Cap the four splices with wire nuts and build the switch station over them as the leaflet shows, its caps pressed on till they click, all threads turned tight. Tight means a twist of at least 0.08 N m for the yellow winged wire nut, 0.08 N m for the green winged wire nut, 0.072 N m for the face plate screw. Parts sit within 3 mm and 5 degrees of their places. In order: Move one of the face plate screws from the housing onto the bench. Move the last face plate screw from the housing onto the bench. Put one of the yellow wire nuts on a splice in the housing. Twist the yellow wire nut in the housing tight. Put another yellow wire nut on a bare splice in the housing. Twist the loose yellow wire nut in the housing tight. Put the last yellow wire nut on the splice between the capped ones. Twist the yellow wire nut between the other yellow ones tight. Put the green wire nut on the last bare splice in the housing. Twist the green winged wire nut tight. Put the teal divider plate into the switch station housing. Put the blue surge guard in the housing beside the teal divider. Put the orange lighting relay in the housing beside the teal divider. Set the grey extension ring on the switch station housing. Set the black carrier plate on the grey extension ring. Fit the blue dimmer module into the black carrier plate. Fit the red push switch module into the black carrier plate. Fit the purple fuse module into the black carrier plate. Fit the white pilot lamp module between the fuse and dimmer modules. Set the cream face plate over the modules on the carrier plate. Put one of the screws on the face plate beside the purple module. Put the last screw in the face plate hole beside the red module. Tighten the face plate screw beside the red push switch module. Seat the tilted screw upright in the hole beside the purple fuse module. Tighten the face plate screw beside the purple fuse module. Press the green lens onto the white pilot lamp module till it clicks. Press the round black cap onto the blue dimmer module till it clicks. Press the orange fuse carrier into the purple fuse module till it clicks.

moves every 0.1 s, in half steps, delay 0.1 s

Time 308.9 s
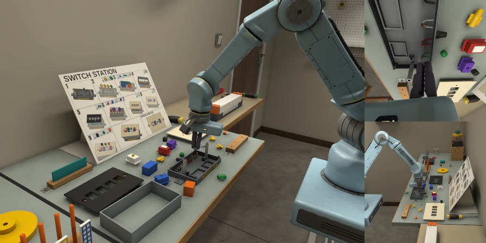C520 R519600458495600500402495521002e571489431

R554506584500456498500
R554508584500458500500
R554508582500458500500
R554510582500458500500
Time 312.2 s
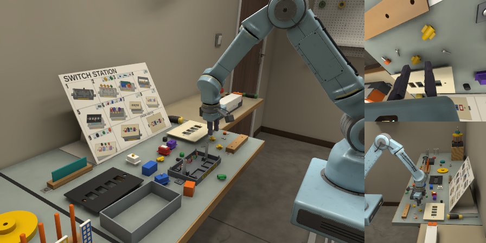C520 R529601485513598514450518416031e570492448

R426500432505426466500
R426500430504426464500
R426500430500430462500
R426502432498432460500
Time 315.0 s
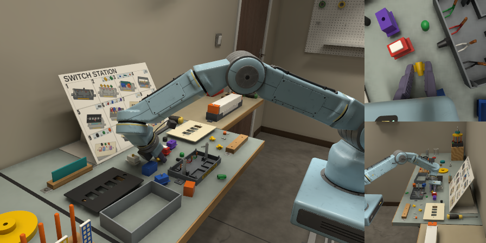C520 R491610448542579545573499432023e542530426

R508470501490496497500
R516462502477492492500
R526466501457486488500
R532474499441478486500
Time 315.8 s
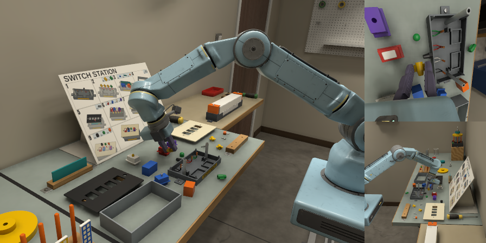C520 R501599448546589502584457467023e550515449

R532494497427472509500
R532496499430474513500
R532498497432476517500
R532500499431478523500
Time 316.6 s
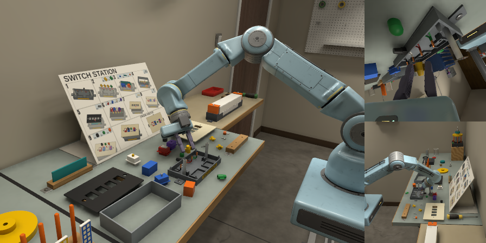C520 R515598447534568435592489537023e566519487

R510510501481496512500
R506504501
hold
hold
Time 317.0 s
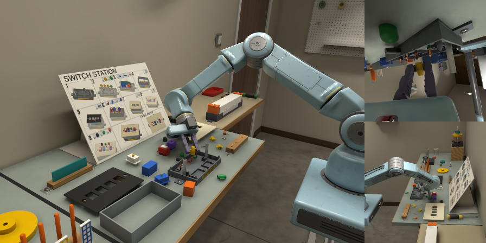C520 R517600447531561428592501540023e568522491

hold
R498504498498500500500
R496510496
R498512498498500500500
R500512500
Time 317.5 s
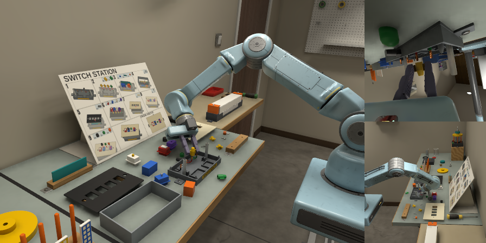C520 R516601447531561427592501540023e567523492

hold
hold
hold
hold
hold
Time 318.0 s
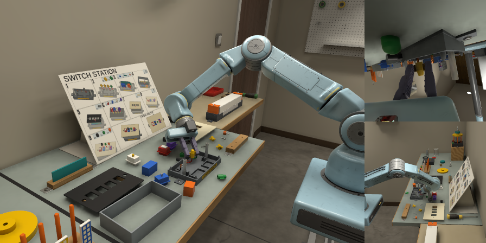C520 R517602447531560427592501540023e567524492

R500506500
R500510500500500500510
R500508500500500500506
hold
hold
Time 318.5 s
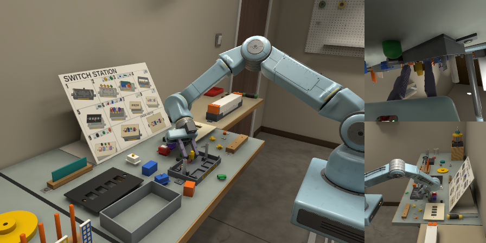C520 R516603447531561427592501540030e567524492

R500500500
R500490504
R499480506500502498500
R500480502511510493500
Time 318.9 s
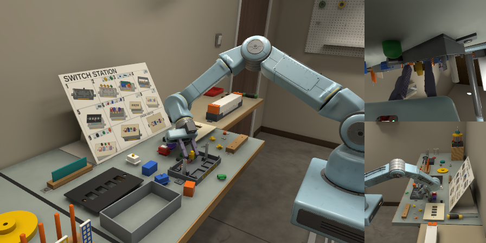C520 R516602447531561427592501540029e568523492

R498488496521520486490
R499492494534532477500
R498496496545542472500
R497496494547548472500
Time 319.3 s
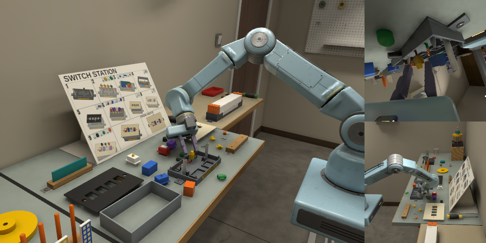C520 R516600447527571435596482521019e568512483

R496498496549554475500e498436419
R498498496546556478500
R499498494546558482500
R496498496544560486500
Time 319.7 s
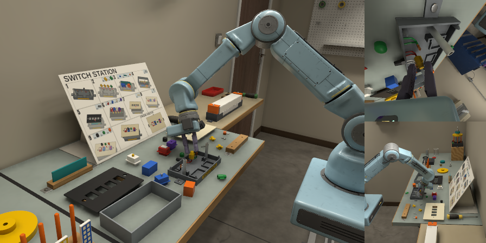C520 R516599446519586453590466473019e568500466

R496498496543562488500
R496498496541564492500
R496498496539566496500
R496498496536566500500
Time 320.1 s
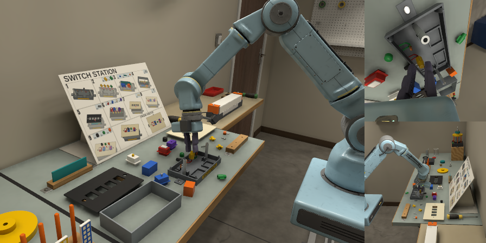C520 R515599445509597476563476426019e569492449

R496500496534564503500
R496504496526554505500
R498504496520540506500
R498504498512520503500
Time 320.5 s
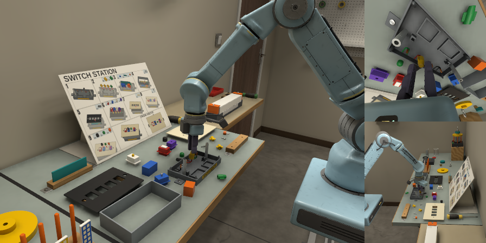C520 R514599444500600495525495403019e570489435

R500502498504506500500
hold
hold
R500500500
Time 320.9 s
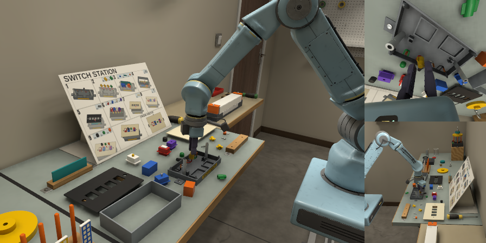C520 R514600444499600499520499402019e570489433

hold
hold
hold
R500512500
R500522500502498498500
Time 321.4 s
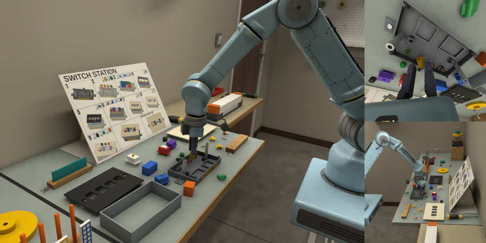C520 R514601444499600499520499402019e570490434

R500520502
R498512502500500500493
R500506502
R500502502500506500500
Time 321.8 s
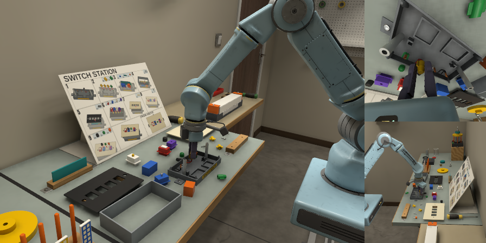C520 R514604444500600499520499402014e568491434

R498502500500536500497
R496502502500572500500e491508465
R494502501500594500500
R494502501500606500500
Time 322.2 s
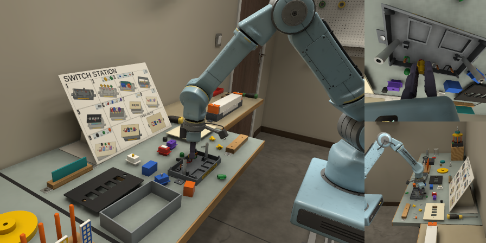C520 R513604444500600500475499403013e566492428

R494502503500612500500
R495502506500612498500
R497502506500614500500
R497502508500612500500
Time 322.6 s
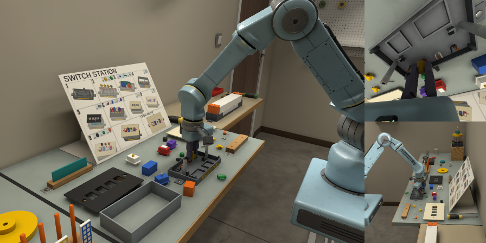C520 R512604445500600500412500453013e564495419

R499502508500612500500
R501502508500612500500e487526450
R503502506500612500500
R503502506500610500500
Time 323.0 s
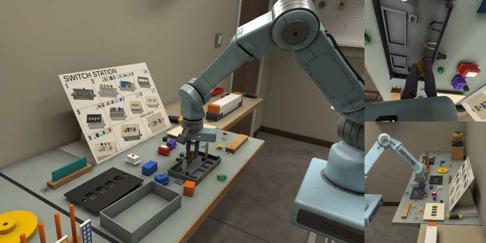C520 R512604446500600500406500533013e562500409

R505502507498612500500
R506502505500612500500
R508502505500614498500
R508502503500610498500
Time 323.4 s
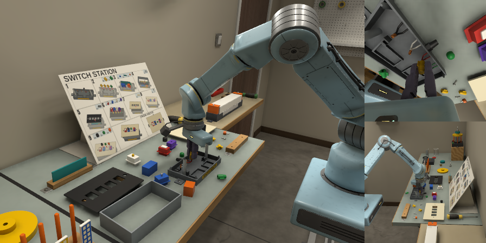C520 R513604447500600500461500592013e560507399

R508502501500604500500
R506502501500588500500e492538459
R504502498500554500500
hold
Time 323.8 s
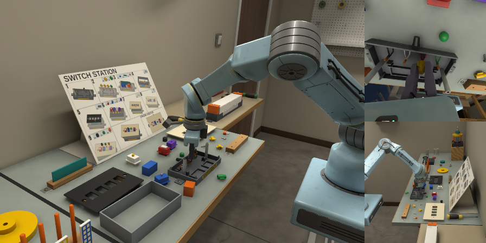C520 R514604448500600500521500598013e558514391

hold
hold
R502498502500500500505
R502496502500494500500
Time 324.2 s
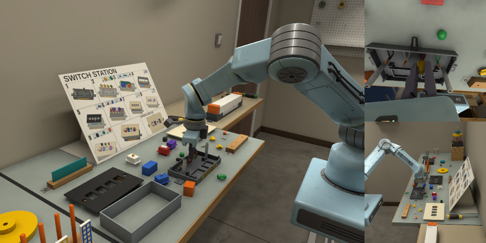C520 R514604448500600500522500597016e558514391

R500484504500462500500
R496476504500426500500
R492480501500402500500
R490494497500390500500
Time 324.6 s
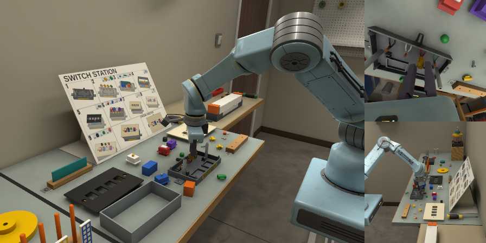C520 R513600448500600500474500597018e561507398

R492500495500386500500
R494498495500386500500
R495498493500384500500
R495500491500386500500e510476539
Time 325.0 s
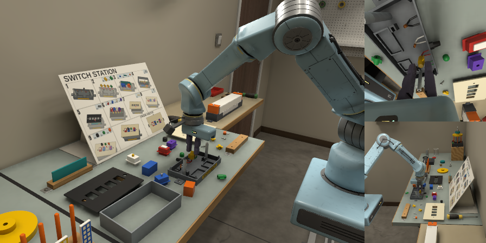C520 R512600447500600500410500544018e563499408

R497500490500386500500
R499500490500384500500
R503500492500386500500
R505500492500386500500
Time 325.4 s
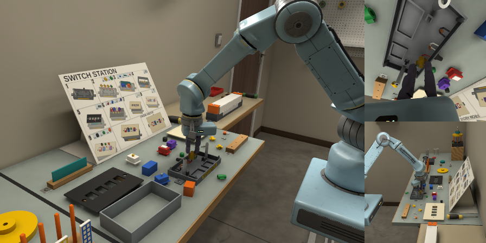C520 R512600445500600500408500460018e566494418

R505500492500384500500
R507500495500384500500
R509502495500386500500
R510500497500386500500
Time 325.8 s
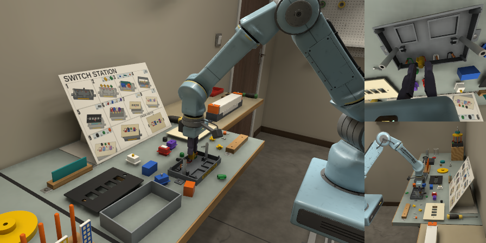C520 R513600444500600499472499404018e568491428

R510500501500388500500
R508500503500386500500e509492535
R508500503500384500500
R508500503500388500500
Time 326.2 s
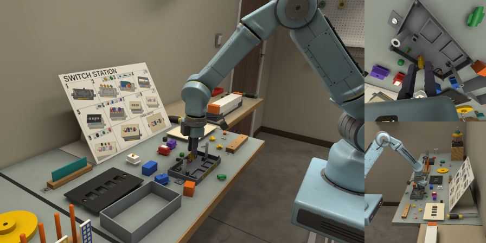C520 R515600444500600500554500416018e570489436

R507500507500386500500
R505500509500386500500
R503500508500388500500
R501502510500386500500
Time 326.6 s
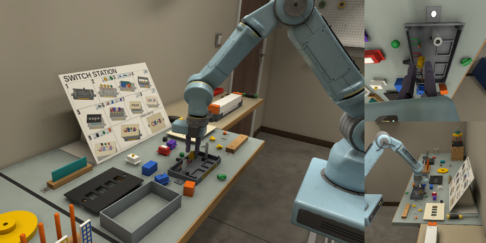C520 R516600445500600500599500487018e572489446

R499502510498386500500
R497500510498384500500
R495500508500384500500
R493502505500386500500e500512536
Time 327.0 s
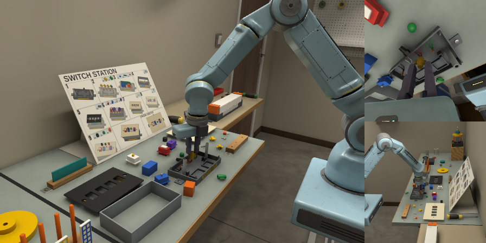C520 R515600447500600500575500566018e573491456

R493504505500394500500
R494508503500412500500
R496516502500446498500
R498522500500482498494
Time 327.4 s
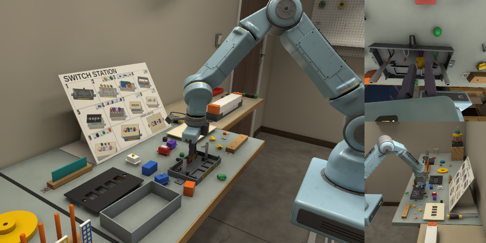C520 R514602448500600500521500598018e572494462

R500514496500498500500
R500506496500506500500
R502502498500540500500
R504502498500576500497
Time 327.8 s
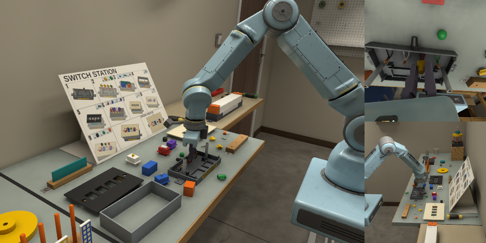C520 R514604447500600500531500595014e571495461

R506502497500598500500
R506502497500612500500
R504502496500614500500
R505502494502614500500e495490449
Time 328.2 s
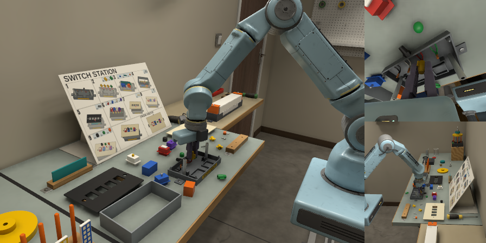C520 R515604446500600499589500545013e570493454

R503500494502616500500
R501500494500616500500
R500500496500616500500
R498500496500616500500
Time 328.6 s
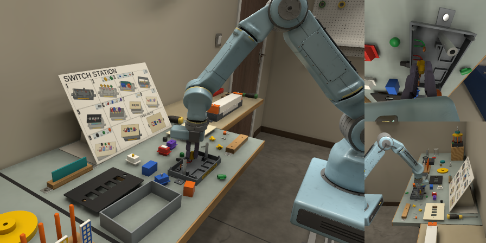C520 R515604445500600499592500462013e569491444

R498500496500616500500e491500447
R496500498500614498500
R496500498500616498500
R496500500500616498500
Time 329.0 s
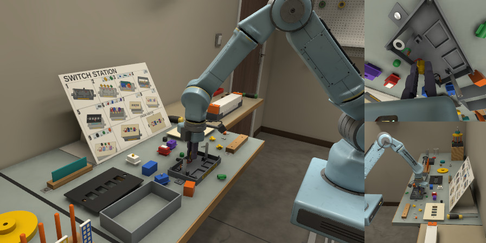C520 R514604444500600499530499405013e567492434

R496500502500616498500
R496500502500614498500
R496500504500614500500
R498500504500616500500
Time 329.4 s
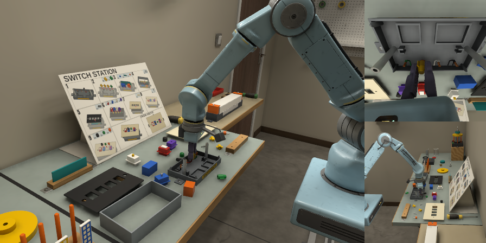C520 R513604445499600499447499415013e565494424

R497500506500616498500e489520447
R499500506500614498500
R499500506500614498500
R501500506500616500500
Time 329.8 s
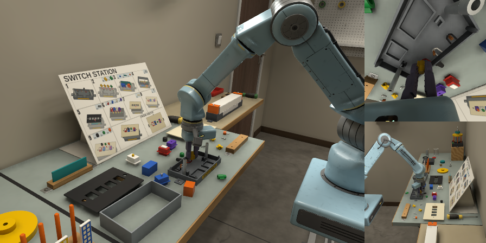C520 R512605446500600500401500485013e563498414

R501500506500616500500
R503500506500616500500
R504500504500614500500
R506498505500614500500e487536448
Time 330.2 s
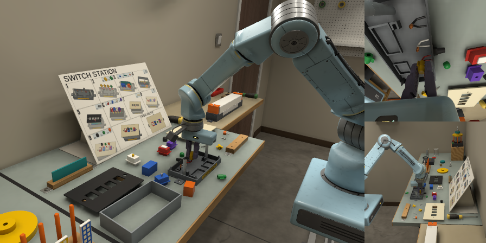C520 R512605447500600500425500566013e561504404

R506498503498614500500
R506498501500612500500
R506498501500604500500
R506498499500590500500
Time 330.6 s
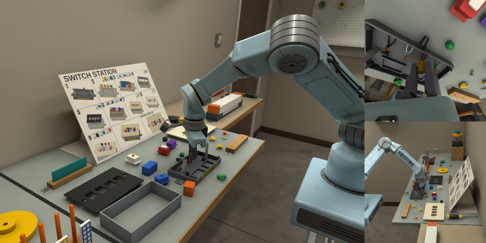C520 R514605448500600500498500600013e558512393

R502498500500556500500
hold
R500498500
hold
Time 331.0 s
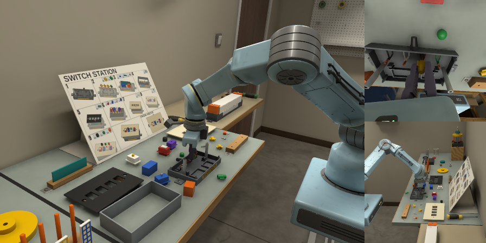C520 R514605448500600500522500597013e558515391

R500498500500500500505
R500498502
R500494502500492500500
R498484502500460500500
R496476504500426500500
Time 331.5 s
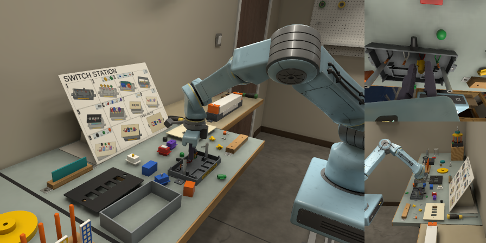C520 R514604448500600500517500599018e559513392

R494482501500400500500
R492494499500390500500e512462543
R492500495500384500500e510466543
R492500495500386500500e512468545
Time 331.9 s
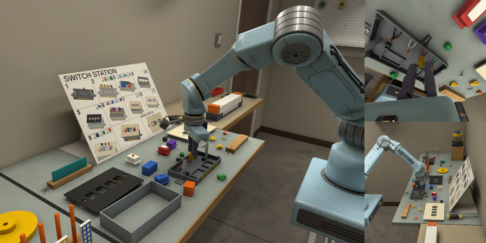C520 R512601448500600500446500584018e561504402

R495500493500384500500e511468547
R497500492500384500500
R499500490500386500500
R499500492500386500500
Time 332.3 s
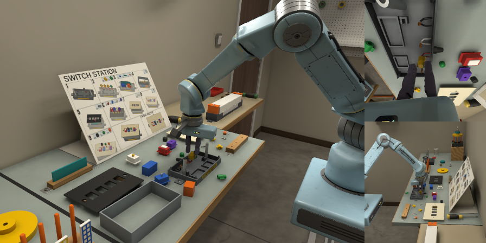C520 R511601446500600500401500513018e564497412

R501500492500384500500
R505500492500386500500
R507500493500386500500
R507500495500384500500
